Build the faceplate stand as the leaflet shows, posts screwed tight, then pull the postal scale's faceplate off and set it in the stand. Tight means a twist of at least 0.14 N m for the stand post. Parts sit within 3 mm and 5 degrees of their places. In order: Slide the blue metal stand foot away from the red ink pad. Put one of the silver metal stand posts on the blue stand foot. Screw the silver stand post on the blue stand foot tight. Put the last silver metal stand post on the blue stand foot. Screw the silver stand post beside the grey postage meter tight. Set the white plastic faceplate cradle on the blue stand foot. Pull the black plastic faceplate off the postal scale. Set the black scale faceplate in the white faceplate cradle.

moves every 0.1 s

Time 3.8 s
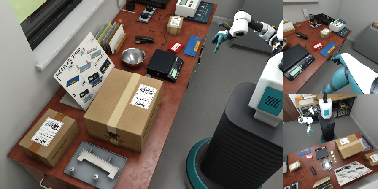C553 R606760540461591485508519598096t515488623i521606624m504606625r487607622l472604602e693744540

R499498498
hold
Ri501500500r500489501l500498501
Ri502500500m501500500r500458494l502476507
Rm502500500r502436467l506446496
Rm502500500r503447447l507438468
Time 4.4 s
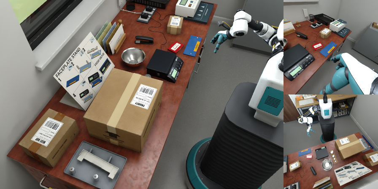C553 R606760540461591485508519598096t515488623i523605624m505606625r488565615l474579609e693744540

Ri501500500r502475452l504460454
Rl502486464
hold
Rr500500498l501500497
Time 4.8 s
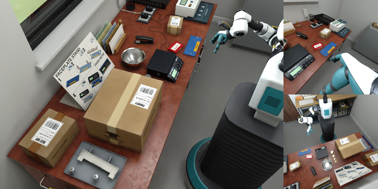C553 R606760540461591485508519598096t515488623i524605624m506606625r490540568l478538565e693744540

R500496499l501500498
R500489499l501500498e504488499
R499479499r500500499e503482498
R499471498l500500498e501477497
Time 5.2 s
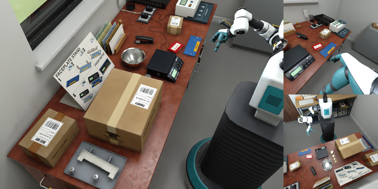C553 R606755540460591485508519598096t515488623i524605624m506606625r490540566l479538562e692741540

R499470497e500477497
R499471498e500478498
R499474499l500501499e501477498
R499477499e503478497
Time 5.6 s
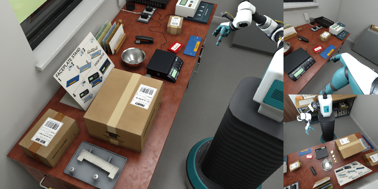C553 R606745540460591485508519598096t515488623i524605624m506606625r490540566l479538561e691732539

R499482499e505479496
R499489499e506484497
hold
hold
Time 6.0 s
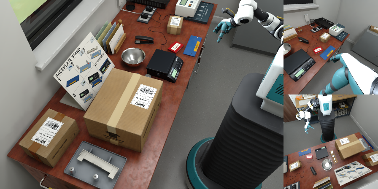C553 R606739540461591485508519598096t515488623i524605624m506606625r490540566l478539560e692727538

hold
hold
hold
B500499501
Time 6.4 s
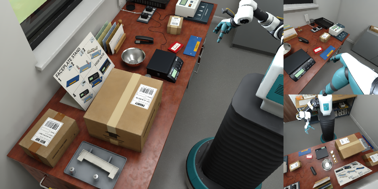C553 R606740540461591485508519598096t515488623i524605624m506606625r490540566l478539560e692727538

B502493506
B506482516
B511469527
B515458536
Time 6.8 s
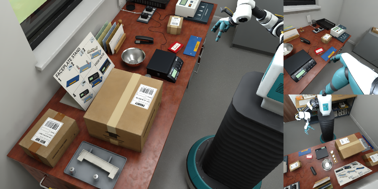C553 R603739543461591484503518598096t515488623i524605624m506606625r490540566l478539560e689727546

B518451542
B520446548
B521444550
B520446548
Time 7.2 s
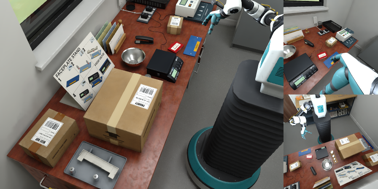C553 R593740561464591479491519598096t515488623i524605624m506606625r490540566l478539560e677727573

B518449545
B515457539
B512466530
B508478519
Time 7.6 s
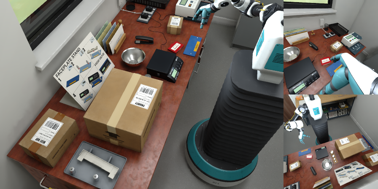C553 R582740572466591474480519596096t515488623i524605624m506606625r490540566l478539560e663728593

B503491508
hold
hold
B500499500
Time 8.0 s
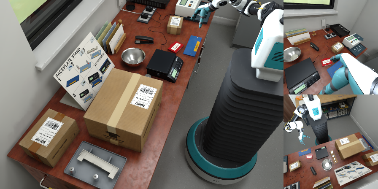C553 R580739572467591475478519596096t515488623i524605624m506606625r490540566l478539560e661728596

R499501502499501500500
R497502502497501501500
R495503498496502503500
R494503492494503504500
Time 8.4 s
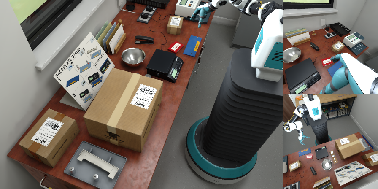C553 R579740573465589472479522595096t515488623i524605624m506606625r490540566l478539560e663728597

R494504489492505505500
R493505490490506505500
R491507491488507506500
R490508490486508507500
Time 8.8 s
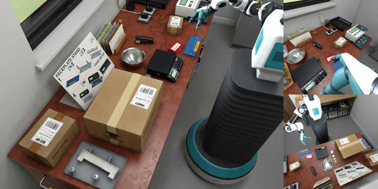C553 R577742570457584465484531594096t515488623i524605624m506606625r490540566l478539560e664729596

R490509488484510507500
R490509487482511507500
R489510486480513507500
R489510486478515508500
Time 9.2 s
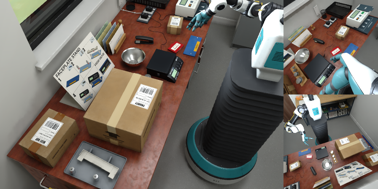C553 R572747564442567453494554584096t515488623i524605624m506606625r490540566l478539560e667732594

R490510486475516507500
R491510487473518507500
R492511489471519506500
R492512490469521505500
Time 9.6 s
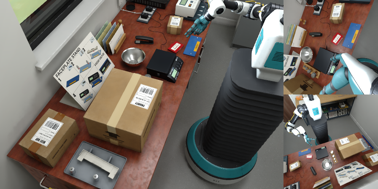C553 R567750560424542450506581559096t515488623i524605624m506606625r490540566l478539560e672734593

R493511492467523504500
R494511494466524503500
R496512497465526502500
R498513499463527501500
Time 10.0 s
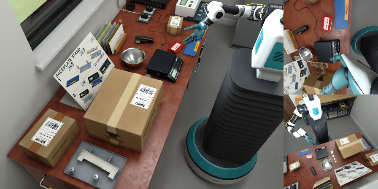C553 R564754558410519462513597519096t515488623i524605624m506606625r490540566l478539560e678736591

R499514502461528500500
R501516505461528500500
R503517508460529499500
R505518510461529499500
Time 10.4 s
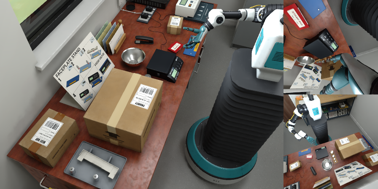C553 R564761562400506498507589455096t515488623i524605624m506606625r490540566l478539560e685737588

R507519513460530498500
R510520515460530498500
R512520516460530499500
R514521518461530499500
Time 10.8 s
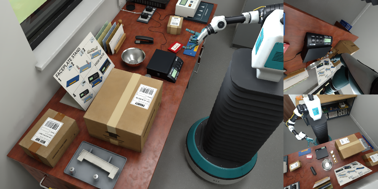C553 R568770569407518533480551416096t515488623i524605624m506606625r490540566l478539560e692737586

R516521518463530500500
R518521520464530501500
R520520520465529502500e518497493
R521520521467529503500e517497493
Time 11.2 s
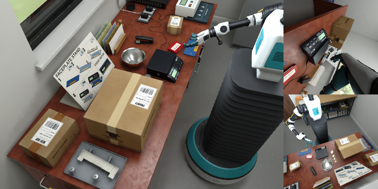C553 R577780579426540553444506417096t515488623i524605624m506606625r490540566l478539560e699736583

R522519520469528504500
R523517520472527504500
R525516520474525505500
R525515520476524506500
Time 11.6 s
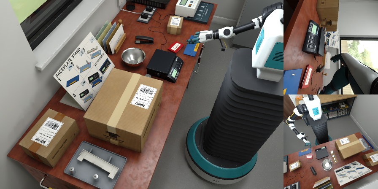C553 R587788588444560557419473449096t515488623i524605624m506606625r490540566l478539560e705734580

R525514520479523506500
R524513518481522506500
R524511517484520506500
R523509516486518507500
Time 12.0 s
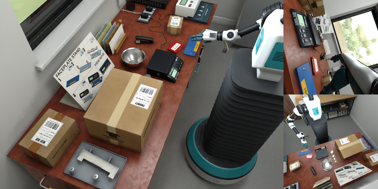C553 R597794595454570555412457481096t515488623i524605624m506606625r490540566l478539560e710732578

R521507515488516506500
R519505513490514506500
R516504511492512505500
R514503509493510504500
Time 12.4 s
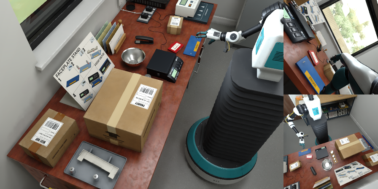C553 R607797601459575552416447510096t515488623i524605624m506606625r490540566l478539560e713730578

R512503507495508503500
R508501505496506503500
R505500503498504502500
R502500501
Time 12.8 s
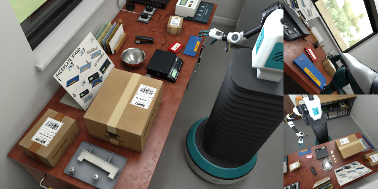C553 R611798604460577550419445521096t515488623i524605624m506606625r490540566l478539560e714729577

R500500500500501500500
hold
hold
hold
R498498499
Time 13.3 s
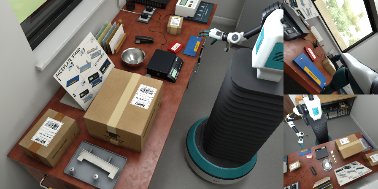C553 R611799604461577551420444522096t515488623i524605624m506606625r490540566l478539560e714729577

R497497498
hold
R498498498
hold
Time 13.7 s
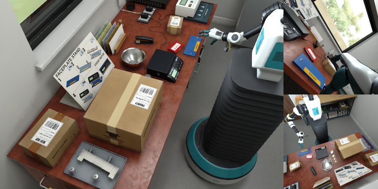C553 R611798604461577551420444522096t515488623i524605624m506606625r490540566l478539560e714729577

hold
R493502505495500496500
R487506510490500492500
R484507512488500491500
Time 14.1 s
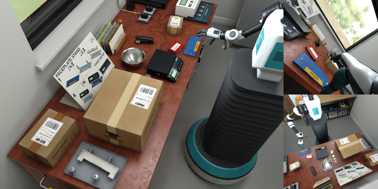C553 R609800606465582545417450525096t515488623i524605624m506606625r490540566l478539560e712729578

R486505510490500492500
R488504509491500492500
R488504508491500493500
R488504509492500493500
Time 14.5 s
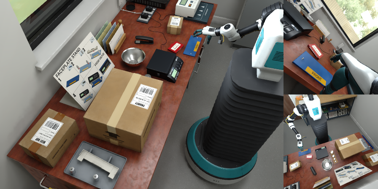C553 R604803610475592531412465532096t515488623i524605624m506606625r490540566l478539560e709732579

R488504509492500493500
R487505509491500493500
R487506509490500493500
R487506510491500492500
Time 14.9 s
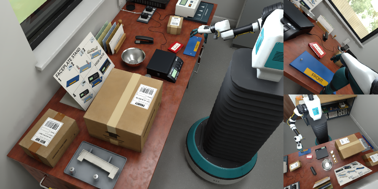C553 R599806614484597519409478535096t515488623i524605624m506606625r490540566l478539560e704739577

R488506510491500492500
R488506509490500492500
R488507510490499492500
R487506509490499492500
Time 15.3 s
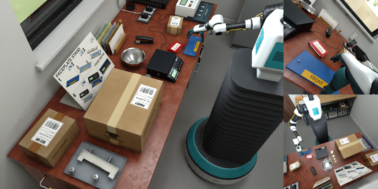C553 R595809617494600505407493536096t515488623i524605624m506606625r490540566l478539560e695743580

R491503505493500495500
R496500501497500498500
hold
hold
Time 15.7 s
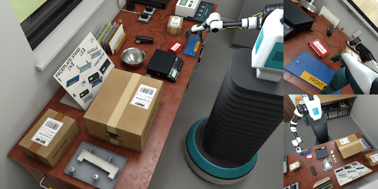C553 R593810618498600501407497537096t515488623i524605624m506606625r490540566l478539560e690745580

hold
hold
R500498499
hold
hold
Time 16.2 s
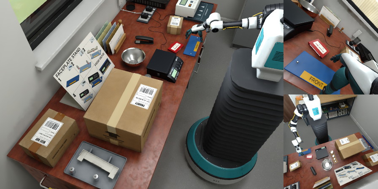C553 R594810618497600501407497537096t515488623i524605624m506606625r490540566l478539560e690744580

hold
R501508499
R501517498
R500522498
